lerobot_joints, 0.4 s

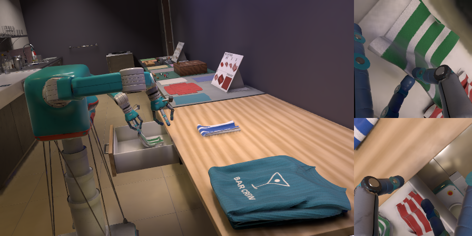R joints 89 43 -85 107 -108 75 85, 483 -106 900, 32 1 -95, -95 -1 -32, 37, tips 0 -25 123, 96 0 109, 0 25 123, -91 0 113. L joints 29 68 -60 134 33 -74 -105, 348 293 755, 37 -1 -93, 93 1 37, 0, tips 0 8 120, 84 0 118, 0 -5 119, -75 0 122. Torso joints 408. Base. Camera 325 -1601 1357, 13 95 -29, 98 -17 -11
{"right_j1.pos": 89.0, "right_j2.pos": 43.1, "right_j3.pos": -84.5, "right_j4.pos": 106.8, "right_j5.pos": -107.6, "right_j6.pos": 74.9, "right_j7.pos": 85.0, "right_grip.pos": 29, "right_thumb_x.pos": 0.0, "right_thumb_y.pos": -25.2, "right_thumb_z.pos": 123.2, "right_index_x.pos": 96.1, "right_index_y.pos": 0.0, "right_index_z.pos": 108.7, "right_middle_x.pos": 0.0, "right_middle_y.pos": 25.4, "right_middle_z.pos": 123.4, "right_ring_x.pos": -91.2, "right_ring_y.pos": 0.0, "right_ring_z.pos": 112.9, "left_j1.pos": 29.1, "left_j2.pos": 67.9, "left_j3.pos": -59.9, "left_j4.pos": 133.8, "left_j5.pos": 33.1, "left_j6.pos": -74.2, "left_j7.pos": -104.8, "left_grip.pos": 0, "left_thumb_x.pos": 0.0, "left_thumb_y.pos": 7.6, "left_thumb_z.pos": 120.1, "left_index_x.pos": 84.2, "left_index_y.pos": 0.0, "left_index_z.pos": 118.1, "left_middle_x.pos": 0.0, "left_middle_y.pos": -5.5, "left_middle_z.pos": 118.9, "left_ring_x.pos": -75.4, "left_ring_y.pos": 0.0, "left_ring_z.pos": 121.8, "t1.pos": 408.5, "forward.pos": 0.0, "left.pos": 0.0, "turn_left.pos": 0.0}

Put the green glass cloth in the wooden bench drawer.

{"right_j1.pos": 89.0, "right_j2.pos": 43.1, "right_j3.pos": -84.5, "right_j4.pos": 106.8, "right_j5.pos": -107.6, "right_j6.pos": 74.9, "right_j7.pos": 85.0, "right_grip.pos": 30, "right_thumb_x.pos": 0.0, "right_thumb_y.pos": -25.3, "right_thumb_z.pos": 123.2, "right_index_x.pos": 95.9, "right_index_y.pos": 0.0, "right_index_z.pos": 109.3, "right_middle_x.pos": 0.0, "right_middle_y.pos": 25.5, "right_middle_z.pos": 123.4, "right_ring_x.pos": -94.6, "right_ring_y.pos": 0.0, "right_ring_z.pos": 109.7, "left_j1.pos": 27.4, "left_j2.pos": 67.8, "left_j3.pos": -60.6, "left_j4.pos": 134.0, "left_j5.pos": 30.4, "left_j6.pos": -73.2, "left_j7.pos": -104.0, "left_grip.pos": 0, "left_thumb_x.pos": 0.0, "left_thumb_y.pos": -14.2, "left_thumb_z.pos": 102.8, "left_index_x.pos": 84.0, "left_index_y.pos": 0.0, "left_index_z.pos": 118.5, "left_middle_x.pos": 0.0, "left_middle_y.pos": 23.6, "left_middle_z.pos": 92.5, "left_ring_x.pos": -75.7, "left_ring_y.pos": 0.0, "left_ring_z.pos": 122.1, "t1.pos": 408.5, "forward.pos": 0.1, "left.pos": 0.0, "turn_left.pos": 0.0}
